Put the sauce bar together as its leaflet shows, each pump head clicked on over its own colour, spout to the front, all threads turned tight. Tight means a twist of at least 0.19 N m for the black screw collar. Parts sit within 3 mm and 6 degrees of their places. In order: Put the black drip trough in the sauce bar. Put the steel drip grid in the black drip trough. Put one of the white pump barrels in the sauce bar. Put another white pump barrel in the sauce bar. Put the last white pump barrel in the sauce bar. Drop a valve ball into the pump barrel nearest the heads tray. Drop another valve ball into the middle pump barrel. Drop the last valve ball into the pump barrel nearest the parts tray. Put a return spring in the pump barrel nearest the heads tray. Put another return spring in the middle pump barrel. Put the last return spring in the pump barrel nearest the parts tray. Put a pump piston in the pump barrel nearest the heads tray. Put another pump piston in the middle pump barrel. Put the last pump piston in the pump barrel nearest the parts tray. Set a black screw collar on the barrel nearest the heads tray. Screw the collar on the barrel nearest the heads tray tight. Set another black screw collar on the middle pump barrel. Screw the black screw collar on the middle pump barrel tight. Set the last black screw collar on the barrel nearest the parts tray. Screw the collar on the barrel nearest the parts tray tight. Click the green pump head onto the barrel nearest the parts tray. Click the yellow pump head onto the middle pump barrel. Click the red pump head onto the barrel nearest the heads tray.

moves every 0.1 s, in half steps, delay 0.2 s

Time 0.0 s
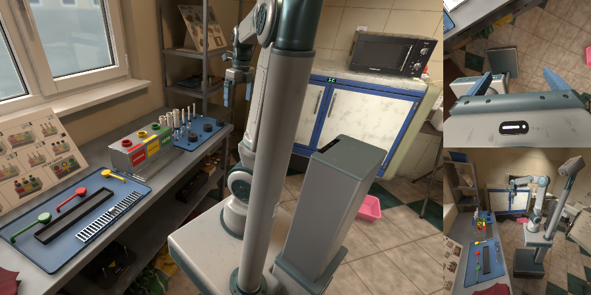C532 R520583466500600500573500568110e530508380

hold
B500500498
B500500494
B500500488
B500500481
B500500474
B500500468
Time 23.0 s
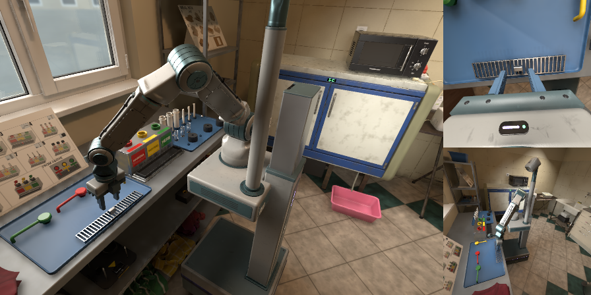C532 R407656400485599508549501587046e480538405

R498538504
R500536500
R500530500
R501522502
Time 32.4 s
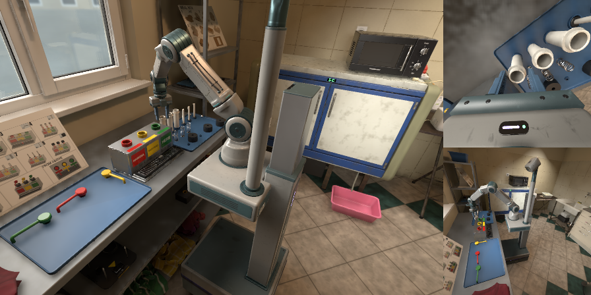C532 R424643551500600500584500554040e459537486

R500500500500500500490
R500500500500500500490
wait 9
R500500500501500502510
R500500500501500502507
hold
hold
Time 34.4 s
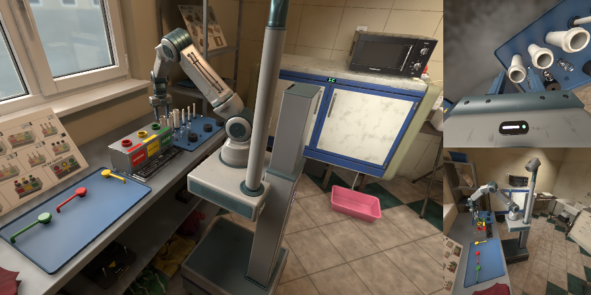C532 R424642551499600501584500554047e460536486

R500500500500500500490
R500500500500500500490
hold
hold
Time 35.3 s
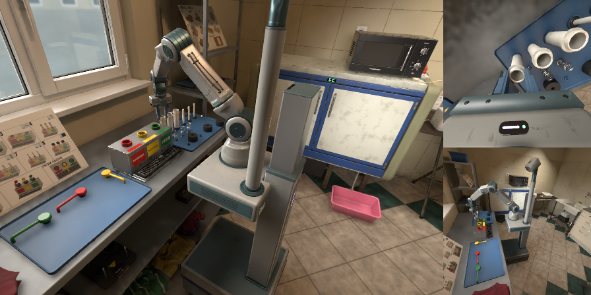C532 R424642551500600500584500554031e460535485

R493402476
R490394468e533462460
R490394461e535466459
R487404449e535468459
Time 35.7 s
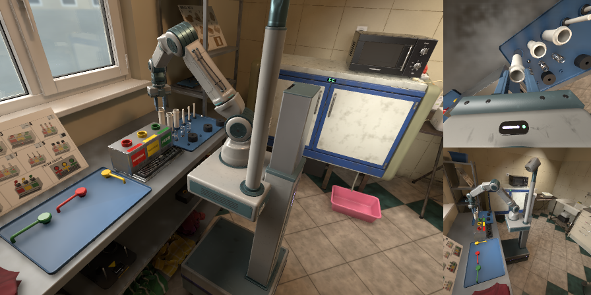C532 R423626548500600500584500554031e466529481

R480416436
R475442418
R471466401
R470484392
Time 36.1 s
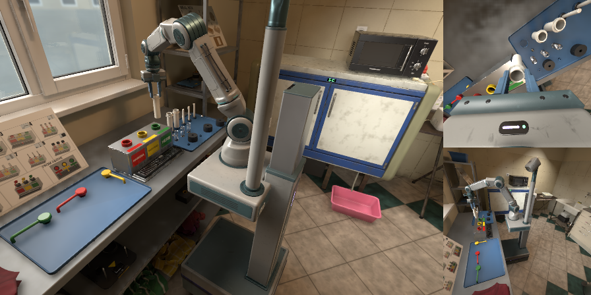C532 R420605538499600500584500554031e473522472

R469494391
R470500392
R468500393
R470500392
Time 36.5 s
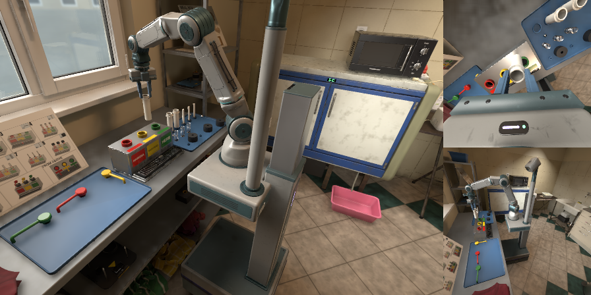C532 R413600515500600500584500554031e480518462

R470502392e505500461
R470506392
R471512397
R476514419
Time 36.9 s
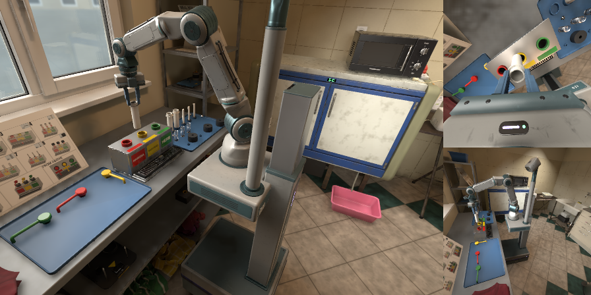C532 R407600492500600500584500554031e482517454

R484514445
R492508471
hold
hold
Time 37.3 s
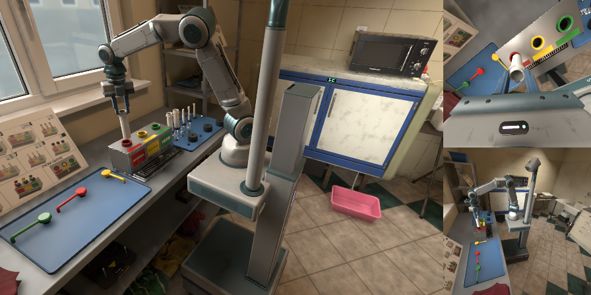C532 R401603474500600500584500554031e481518448

hold
R499510503503500501500
R498520504504500502500
R498524504
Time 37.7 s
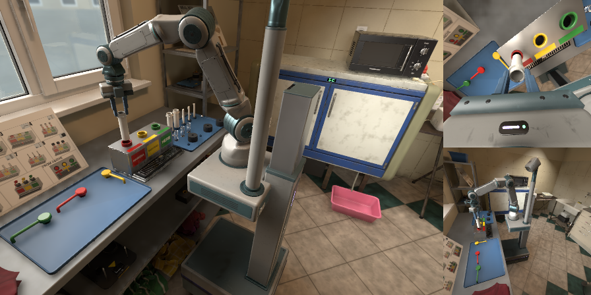C532 R401603473500600500584500554031e481518448

R499522503
R501530502
R501542502
R498552501
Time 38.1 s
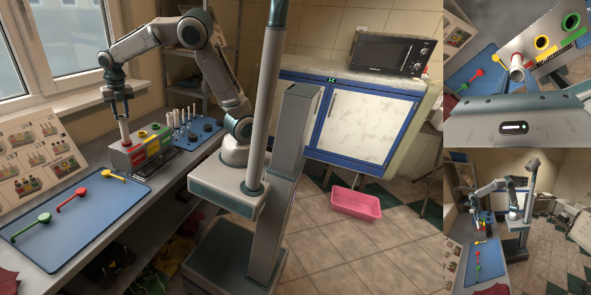C532 R401609474499600501584500554031e479519447

R500558500
R500560500
R500558500
R500556500
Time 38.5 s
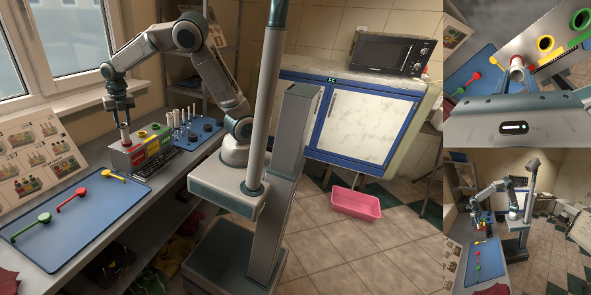C532 R401619474499600502584500554031e476521447

R501552502
R501538502
R501522502e487510492
R500510500
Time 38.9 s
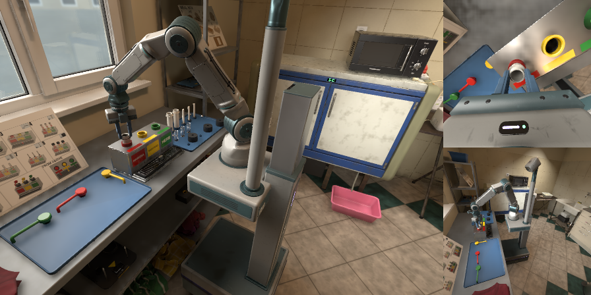C532 R401632474499600502584500554031e469525446

hold
hold
R500502500500500500513
hold
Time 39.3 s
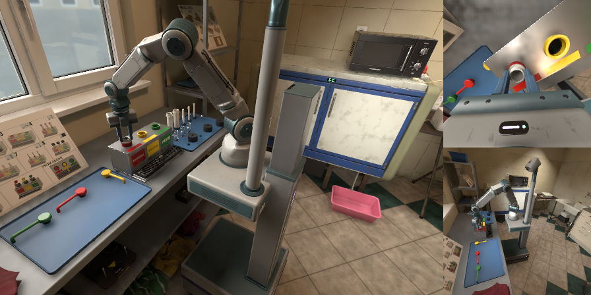C532 R401634474499600502584500554031e469526445

hold
hold
R501488502
R501468504
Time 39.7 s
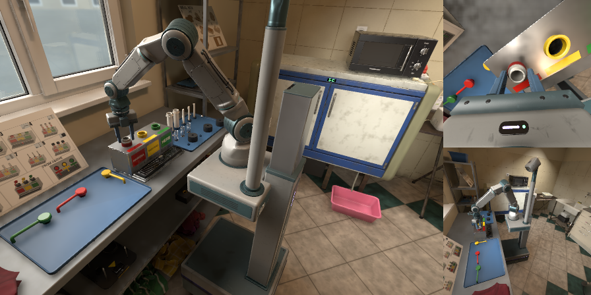C532 R401634474499600502584500554044e468526445

R506460520500500500504
R516468548
R524482574
R530492591
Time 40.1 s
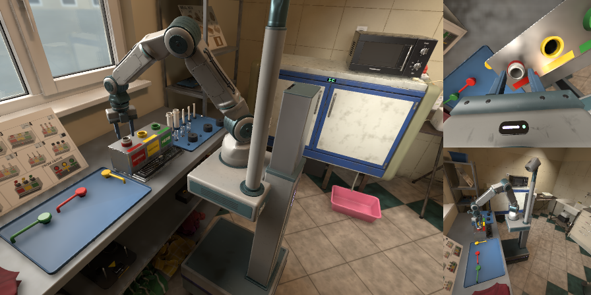C532 R401629475499600502584500554048e471524446

R534496600
R535500604
R534502603499500498500
R534504603
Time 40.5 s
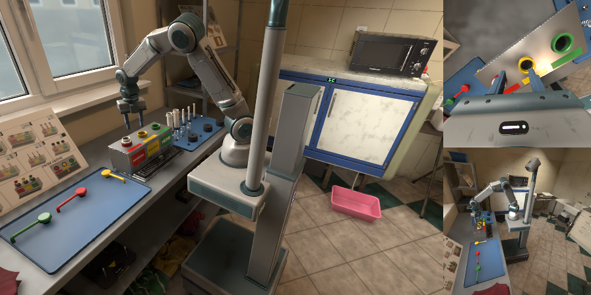C532 R407626494499600502584500554048e473522454

R532502604e488510542
R534502603e486512543
R534502603500502500500e487512548
R534502603e487514552
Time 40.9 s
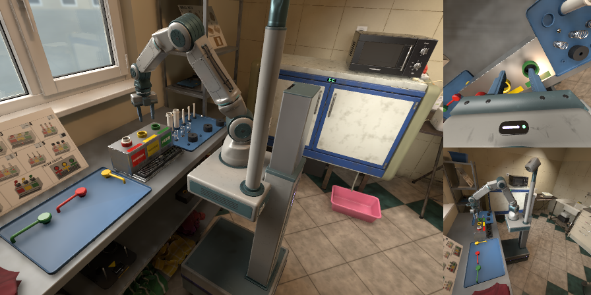C532 R416627519500600501584500554048e470524467

R534504603e487518555
R534504603500500500500e489522558
R533508601e488526561
R533514598e487528562
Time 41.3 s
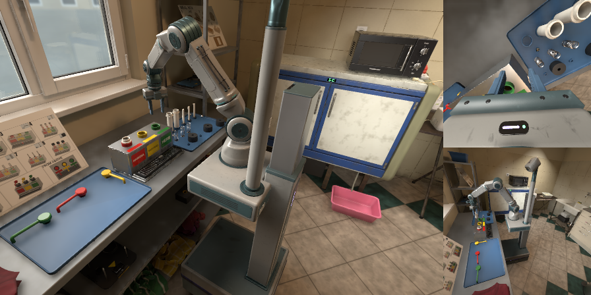C532 R422627538500600501585500553048e468526476

R530516586500500500500e488528557
R522514565
R513510540
hold
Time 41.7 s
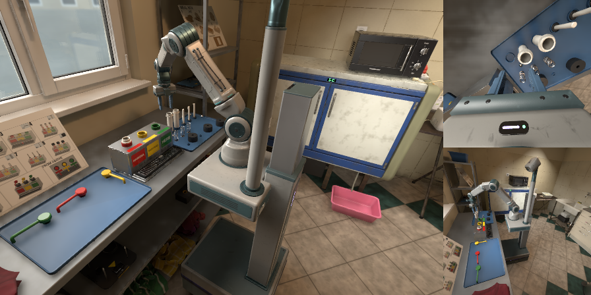C532 R429630559500600500585500553048e465532489

hold
hold
R500500500
R501502502
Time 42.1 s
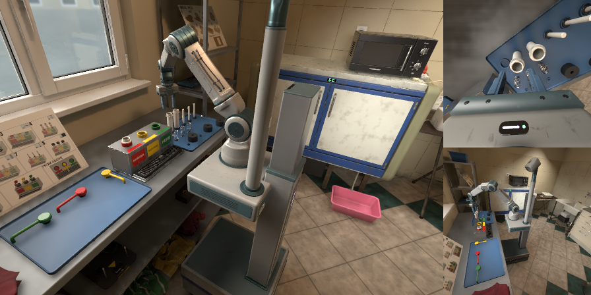C532 R431631564500600500585500553048e465534492

R501514502
R500528500
R498538501
R500538500
